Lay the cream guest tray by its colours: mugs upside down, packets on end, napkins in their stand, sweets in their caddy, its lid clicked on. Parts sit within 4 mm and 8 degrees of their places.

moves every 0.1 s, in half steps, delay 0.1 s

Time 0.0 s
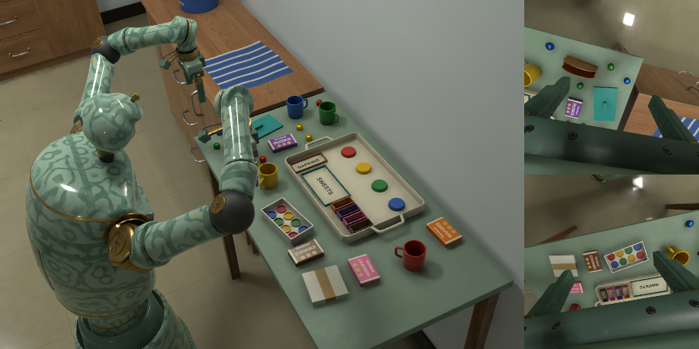C542 R465750530500600500457500590110e464714461 L421759641500600500457500590110e354725657

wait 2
Re500498500 Le499496498
R500502500e500494497 L500502500e497492500
Re500488497 Le496488501
Re499486496 Le496484501
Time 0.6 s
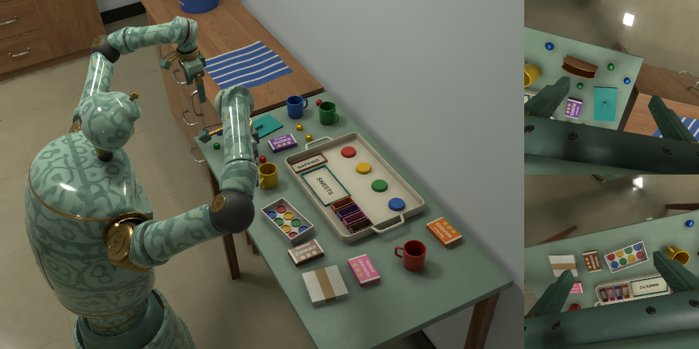C542 R466751530500600500457500590110e464714461 L422759641500600500457500590110e354724657

Re499484496 Le496484501
Re499482496 Le494482500
Re499480496 L499500498e494478500
Re497480497 Le494478500
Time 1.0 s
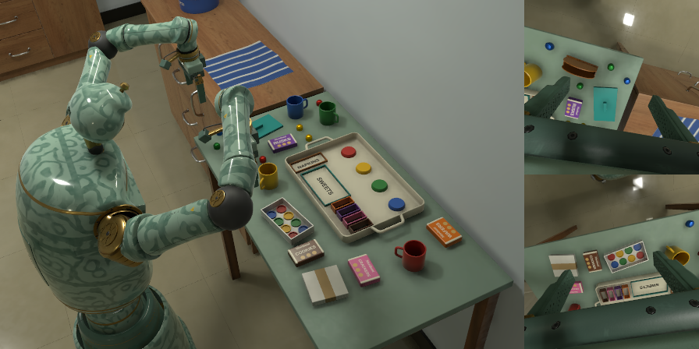C542 R465751530500600499457501590110e463710460 L422760641500600500457500590110e353720657

Re496480495 Le493478498
Re497482497 Le496480498
R500498500e497482497 L500498500e496478498
Re497482497 Le496478498
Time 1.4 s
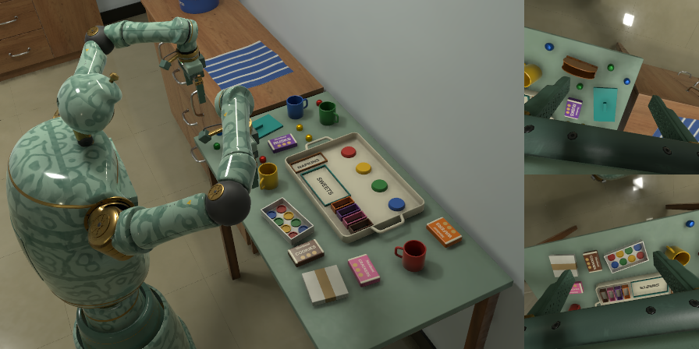C542 R466751530500600499457501590110e463706459 L422760641500600500457500590110e352716657

Re497486497 L499498498e496484498
R499498498e497488497 L499498498e497488500
L500498500e496496501
Le497496500
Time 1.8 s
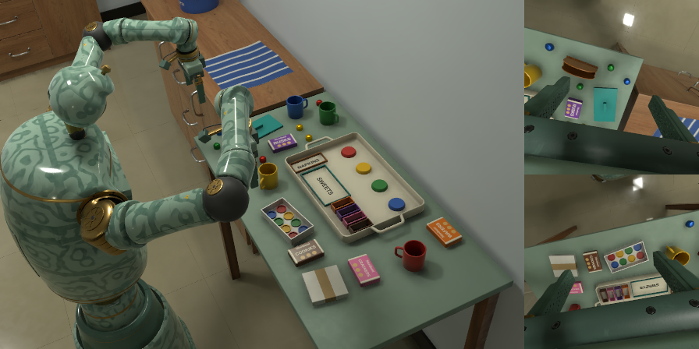C542 R465751530500600499457501590110e462703459 L422759641500600500457500590110e351712657

hold
hold
hold
hold
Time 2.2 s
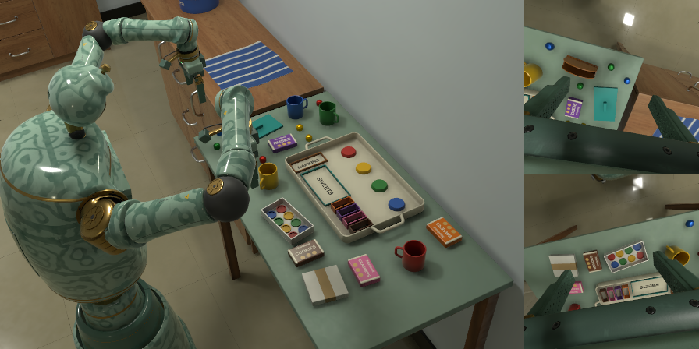C542 R465751530500600500457501590110e462702458 L422759641500600500457500590110e351711657

hold
B501500500
B503500500
B505501500
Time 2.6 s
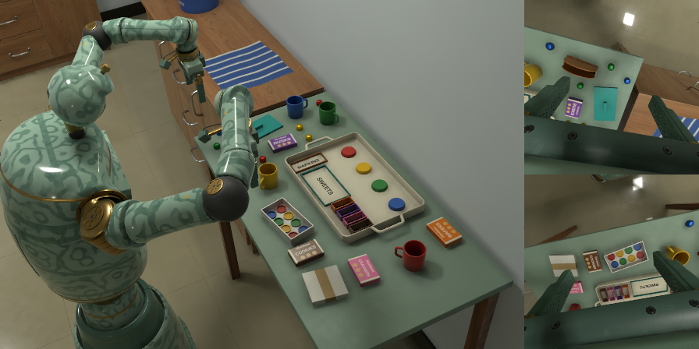C542 R466750530500600500457501590110e462702459 L422759641500600500457500590110e351711657

B507502500
B509502500
R498498501 B511502500
B513502500
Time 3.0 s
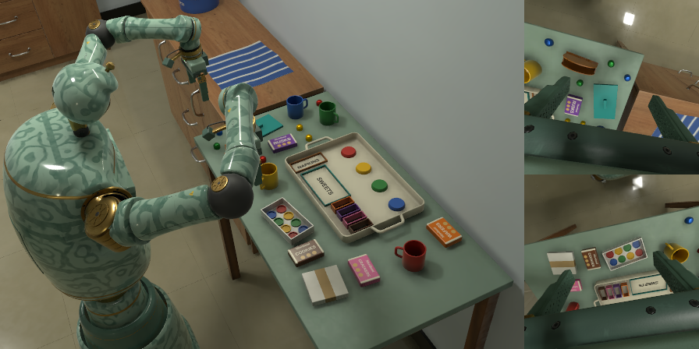C542 R468750532500600500457501590110e465702460 L424759643500600500457500590110e354711658

B515502500
B517502500
B518503500
B519504499
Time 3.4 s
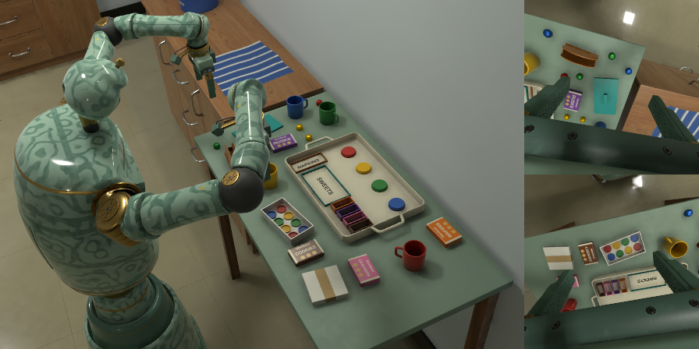C542 R474750536500600500457501590110e470702464 L430759647500600500457500590110e359711662

B521504499
B523503500
B523503500
B524504500
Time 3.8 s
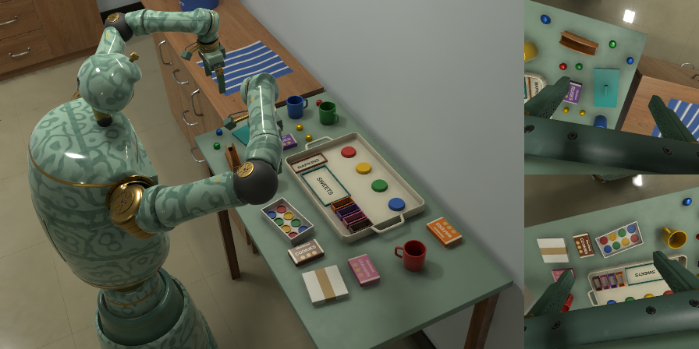C542 R482750541500600500457501590110e477702469 L438759652500600500457500590110e367711667

B525505500
B526504500
B526504500
B526504500
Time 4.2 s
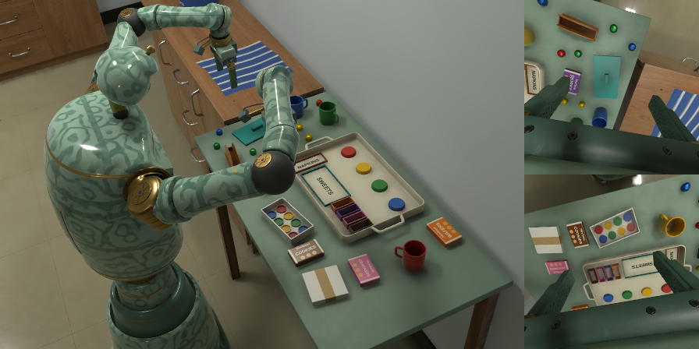C542 R491750548500600500457501590110e486702475 L447759659500600500457500590110e376711673

B526505499
B526505499
B526504500
B526504500
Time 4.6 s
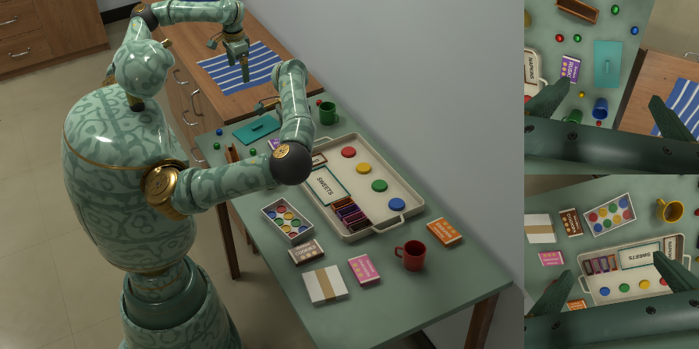C542 R500750554500600500457501590110e496702481 L457759665500600500457500590110e386711680

B525504500
B524504500
B524504500
B523504500
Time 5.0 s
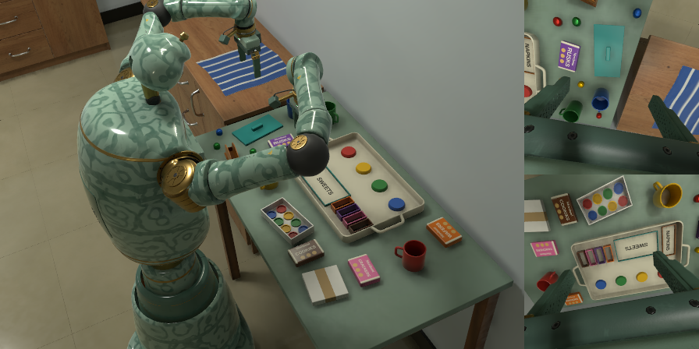C542 R509750560500600500457501590110e505702488 L466759671500600500457500590110e395711686

B522503500
B520503499
B518503499
B516503500
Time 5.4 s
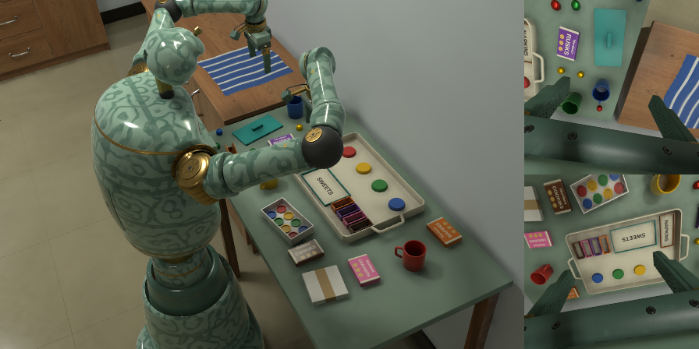C542 R517750565500600500457501590110e513702493 L474759676500600500457500590110e403711691

B515503500
B514502500
B512502500
B509502500
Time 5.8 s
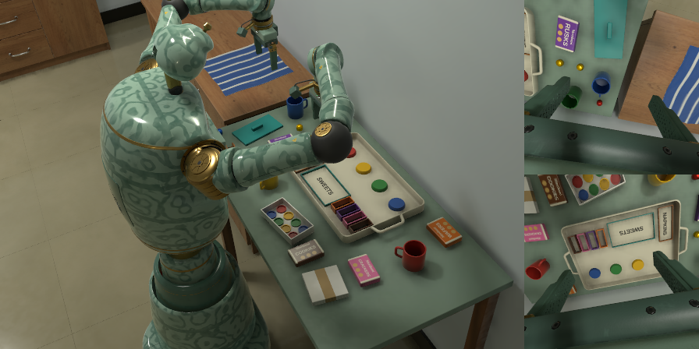C542 R522750569500600500457501590110e518702497 L479759680500600500457500590110e408711695

B507501500
B506501500
hold
hold
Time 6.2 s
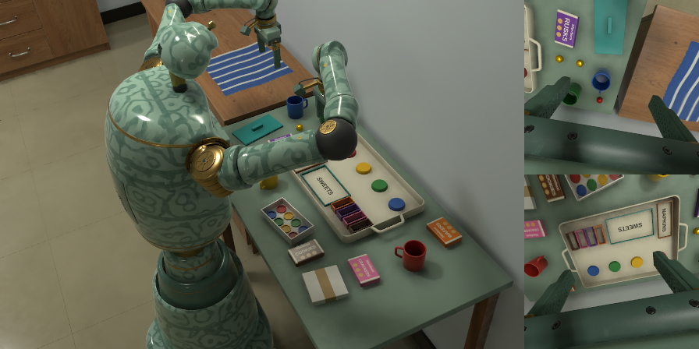C542 R525750570500600500457501590110e521702499 L482759681500600500457500590110e411711697

hold
hold
hold
hold
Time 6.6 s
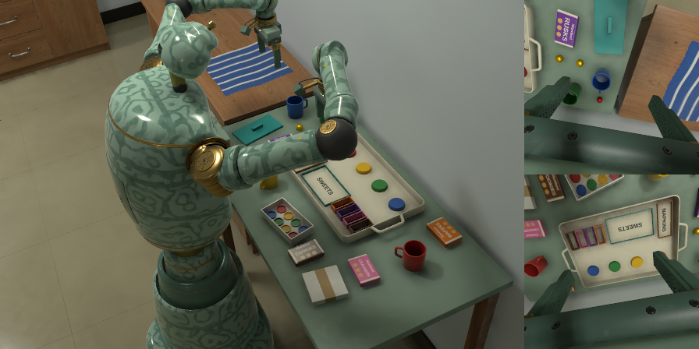C542 R525750570500600500457501590110e521702499 L481759681500600500457500590110e411711697

R495504507506508513474 L508518501500498500474
R491508514512518529500 L520540504500496500500
R489512523519530549500 L533568508500494500500
R487512530525538565500 L545590509500490500500
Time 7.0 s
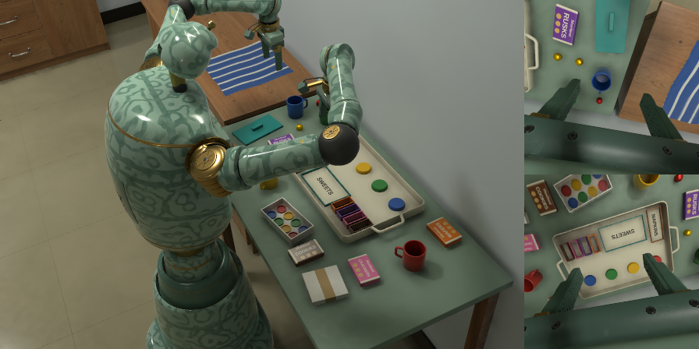C542 R523752572486599506466489594084e523706498 L484765682500600500455500589084e413713697

R486512533529544573500 L549600510502488499500
R488510535529544576500 L549602510500490497500
R489508533530544574500 L545598509500490497500
R492506531528542569500 L540594510500488497500
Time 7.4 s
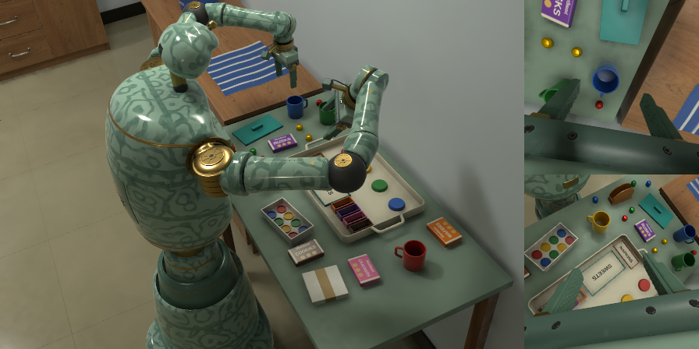C542 R521754580445575536511463592084e526723494 L495787685500600500448500586084e423722697

R496504520522532553500 L528572508
R496504514515520535500 L514550504502496499500
R497502508507510518500 L506524500
hold
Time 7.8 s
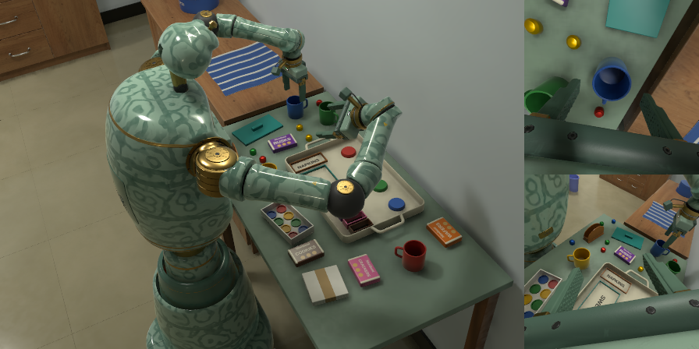C542 R520756584433547558542460581084e524738488 L500801686500600500444500583084e430730695

hold
hold
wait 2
R496498498 L498498501
hold
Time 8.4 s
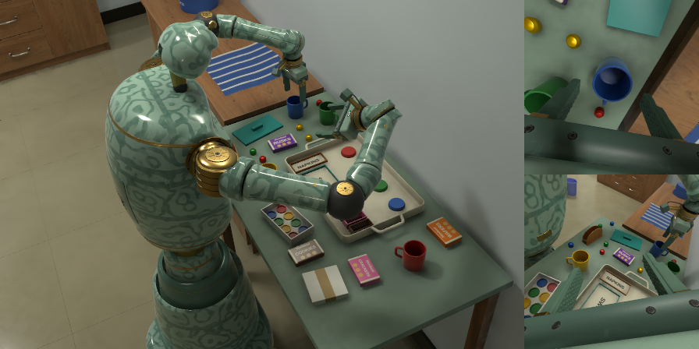C542 R520756585433546559543460581084e524739488 L500801686500600500444500583084e430730695

hold
L499498498
hold
L499500498
L497512500500506500500
L497524500500512500500
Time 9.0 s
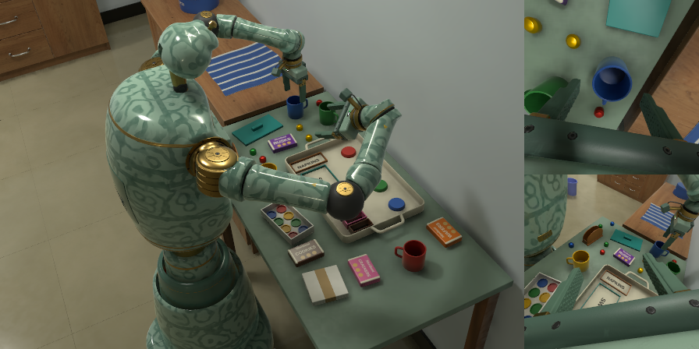C542 R520756584433546559543460581084e524739488 L500801686500600500444500583084e430730695

L497532500500510500500
L499534498499508498500
L499532498
L499524498
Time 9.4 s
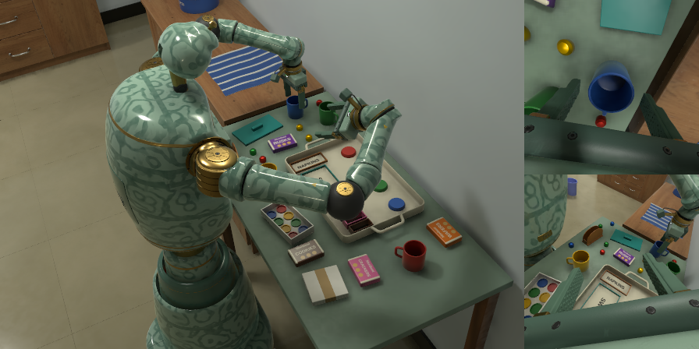C542 R520756584433546559543460581084e524739488 L500809686500600500450500587084e430734695

L500516500
L500510500
hold
L499500498
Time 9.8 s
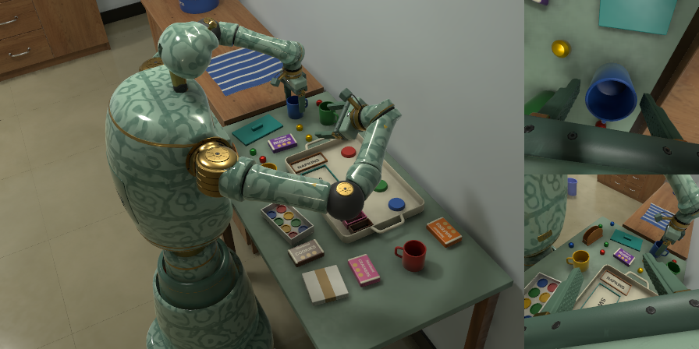C542 R520756584433546559543460581084e524739488 L500812686501600500450500587084e431736694

L499500498500500500469
hold
hold
L500498500
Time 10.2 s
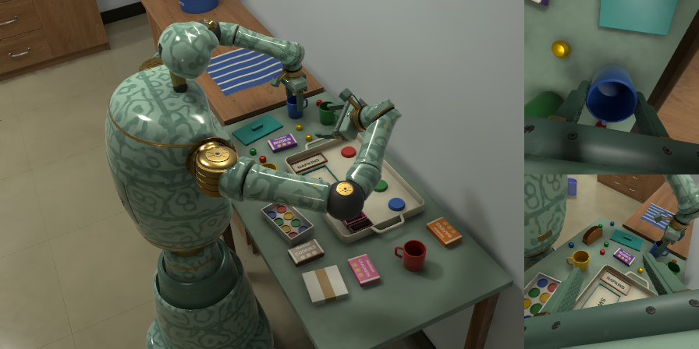C542 R520756584433546559543460581084e524739488 L500812686501600500450500587060e431736694

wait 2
R499504508499510514500 L499478496498498501490
R499506520499522530500 L501458489494494502500
R501510528499536551500e488540484 L502446463475480511500
R505512536501546568500e482552476 L504440435456466520500
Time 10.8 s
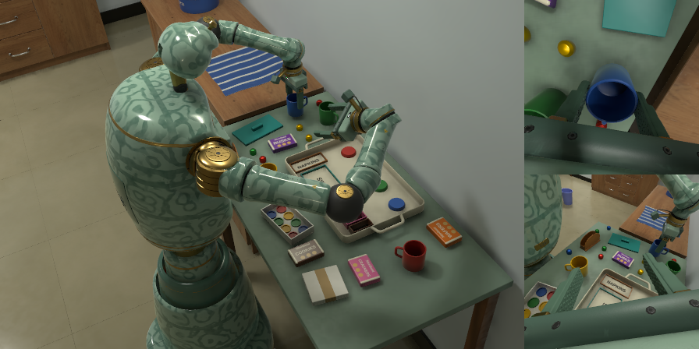C542 R520757587434539564553465577084e524742487 L500808685500600498449502586060e431734694

R509516537501552574500 L507438417444456525500
R511514533500550569500 L510438409442454524500
R508514525501538555500 L512436404440454523500
R506514516500526537500 L515434402442454524500e505524496
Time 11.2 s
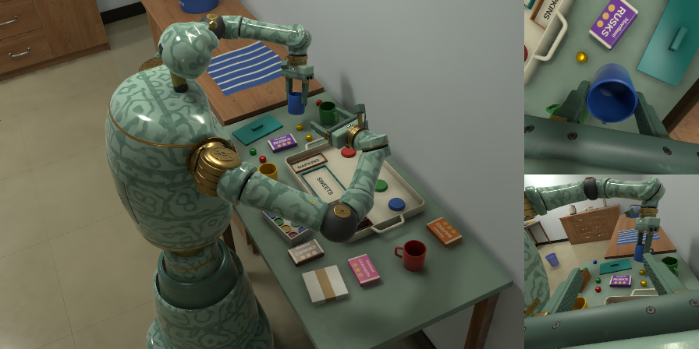C542 R521760594448509585585502552084e519753482 L502795669491591461425520563060e436732692

R502508509500514518500 L518436399442454524500e494560500
L518436399442454524500e486586499
L518434402442454524500e480590496
L521434402442454524500e476586491
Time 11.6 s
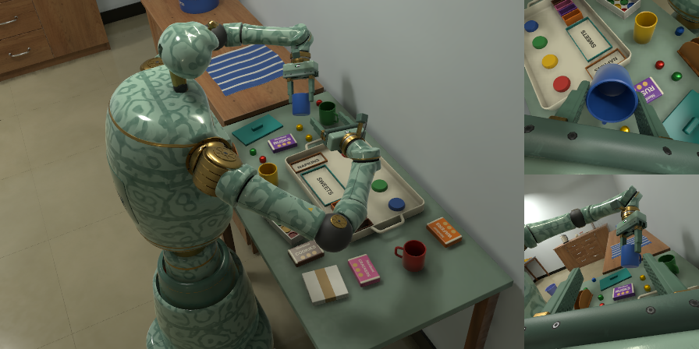C542 R522762597458500591590517541084e517757480 L506782647497566425406524524060e435742692

L523436405440454523500e473590487
L523440411439452524500e466600479
R500498500 L522446419439452524500e462602472
L522450428440454523500e462584472
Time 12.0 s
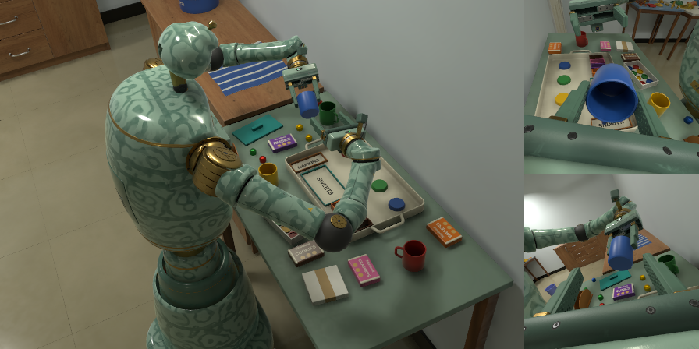C542 R522762597458500591590517541084e517757480 L511769627518530406402508484060e430761689

L517464443452462518500
L511480461468474512500
L506492479484488506500
L502498493494496502500
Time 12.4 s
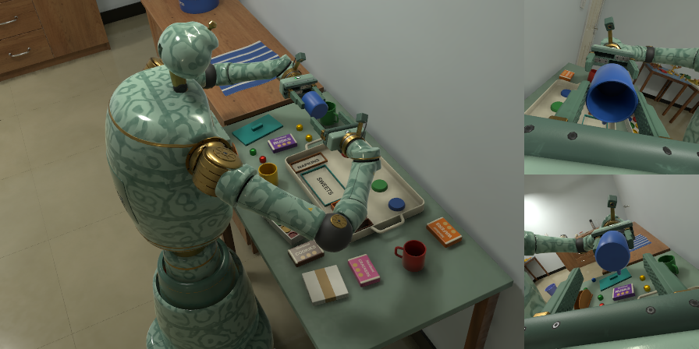C542 R522762597458500591590517541084e517757480 L515761615541502409410485459060e424774684

hold
L499500498
R498500501
R493500514
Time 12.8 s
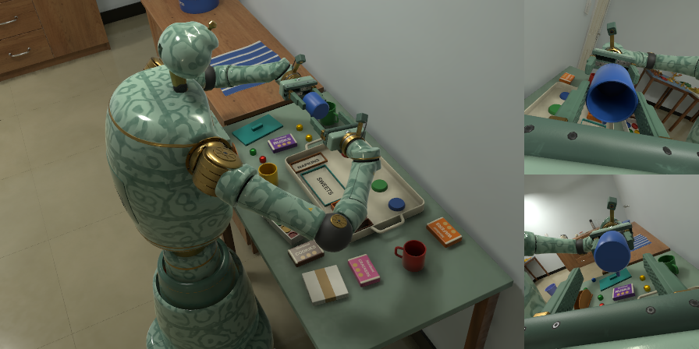C542 R522762597458500591590517541084e517757480 L515761614543500410411483458060e423775684

R485500529499502498500
R479500537
R480500538
R483498536
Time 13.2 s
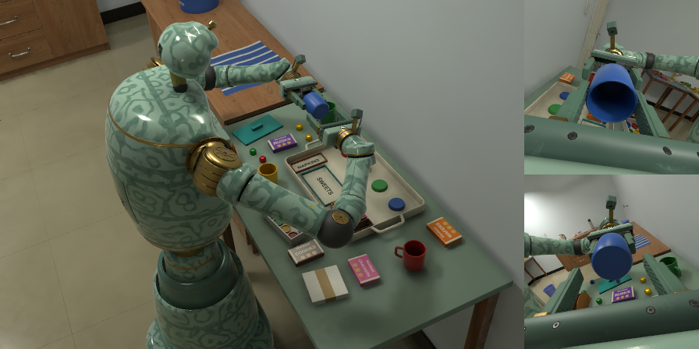C542 R519762603459501591590516541084e518758484 L515761614543500410411483458060e423775684

R487498530
R490500519
R494500511
R497498505
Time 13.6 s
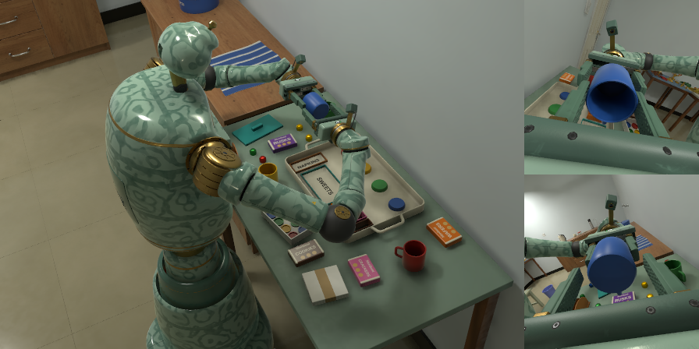C542 R516762609459501591590516541084e520759489 L515761614543500410411483458060e423775684

hold
hold
R499500498499500498469
hold
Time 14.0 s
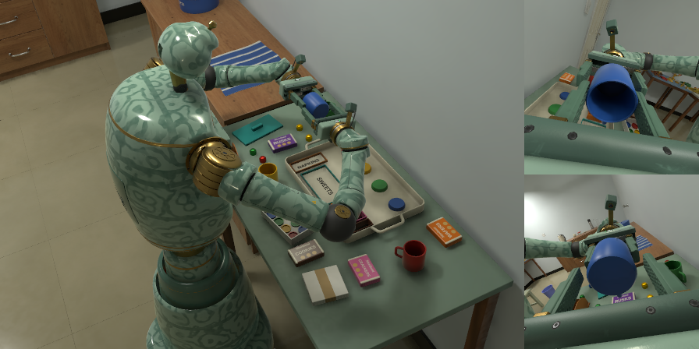C542 R516762609459501591590516540084e520759489 L515761614543500410411483458060e423775684

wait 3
R499498498500500500492
hold
hold
L498500501500500500516
hold
hold
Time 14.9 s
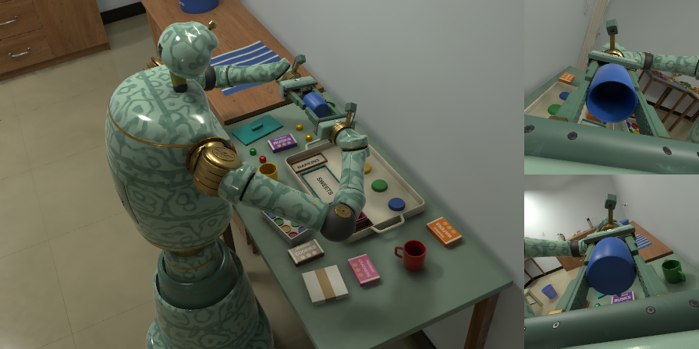C542 R516762609459502591590516540060e520759489 L515761614543500410411483458062e423775684

L499498498
R503500492 L494498511
R512502474497498500500 L485498532
R527514458483496502500 L475502538511506485500e477510501
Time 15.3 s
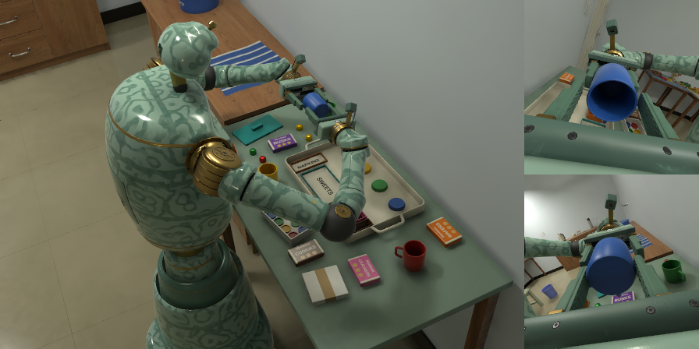C542 R517762609459502591590516540060e520759489 L515761615543500410411483458076e423774684

R545532448460490506500 L467510526531516460500e492514494
R561546439441492509500 L467518508545526439500
R569554437430498511500 L472520495552532428500
R572558437424508510500e517418514 L477520489555534426508
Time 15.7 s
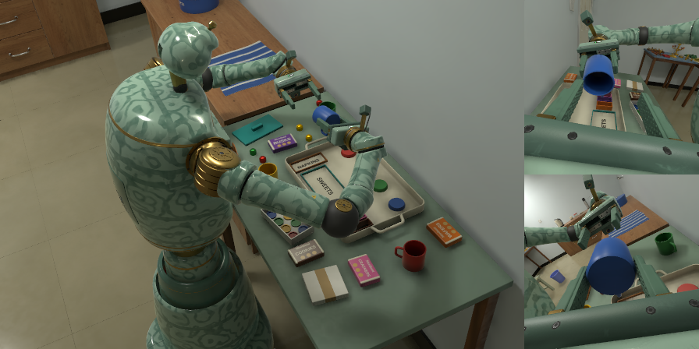C542 R526768598454523586587530538060e522748485 L508764620534508406407514467076e420776684

R574558438423516506500 L478522487556534427500
R575558440425524505500 L475524487556536427500
R575558443426532504500 L475524487556540430500
R573556444429538501500 L477524486557542432500
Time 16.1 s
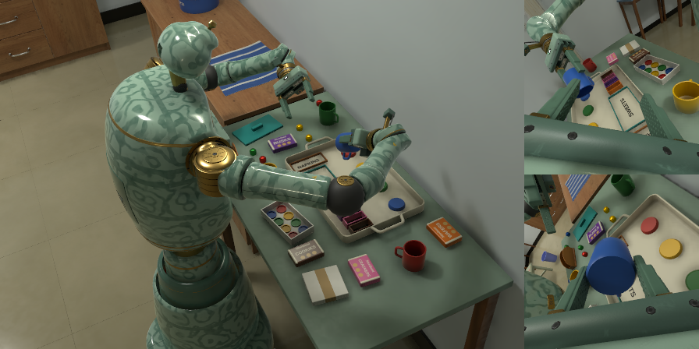C542 R542781584460562567587549506060e524734488 L504769618521533408427568508084e425774683

R572554442432546498500 L476528484556544433500e522496494
R567552446434552494500 L474528483555546436500e520498493
R563548450437558491500 L474528483556548440500e523496493
R558544454440562489500 L474530483558552444500e525492492
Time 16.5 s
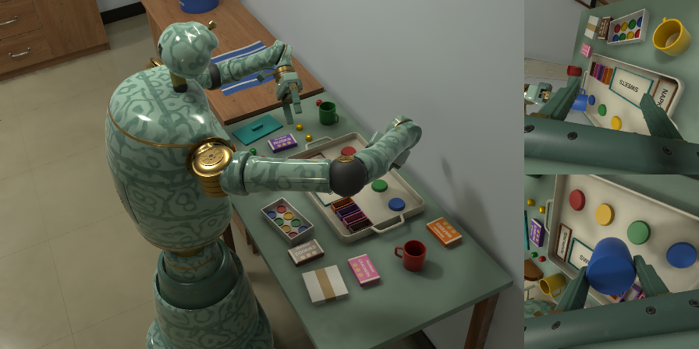C542 R557793572477589539580540455060e526725496 L499775615516561422477579557084e430773682

R554542455446564486500 L473532481556556448500e528492489
R546536462457554484500 L472532480556562454500e533490487
R534534473470540487500 L469532477557566458500e541488483
R522524483484524490500e504514520 L469532474555570465500e545484479
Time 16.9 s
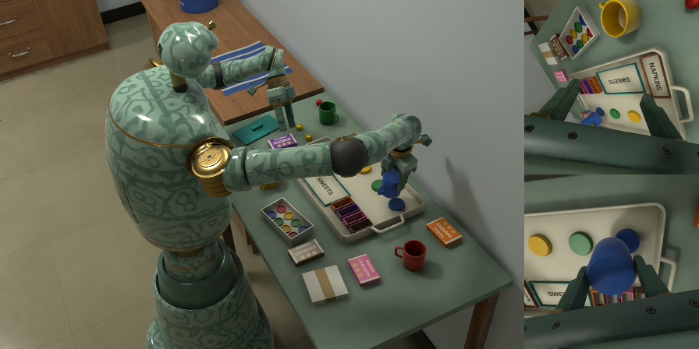C542 R569801562496600508552509415060e528721506 L493782611516583447534546582084e436771680

R509510492493510495500e502512506 L468532475553576472500e549482474
Re500504500 L468532475549580481500e550482469
R498498501 L466532474545582487500e550482467
L468532475539586493500e546486465
